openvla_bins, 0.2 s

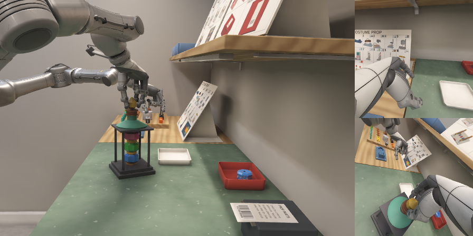R -146 -48 966, -2 98 18, 61 -13 78, 28, tips 15 26 134, 26 70 136, 7 70 136, -11 43 71. L -98 -38 1302, 24 92 -31, -87 6 -48, 40, tips 12 -12 134, 16 -89 135, 7 -47 80, -11 -43 71. Base. Camera 360, 3 -98 -18

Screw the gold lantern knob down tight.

128 128 128 128 133 129 28 129 136 127 127 128 127 128 128 127 128 128 127 128 128 128 128 128 128 98 128 128 128 128 128 128 128 128 128 128 128 128 128 128 128
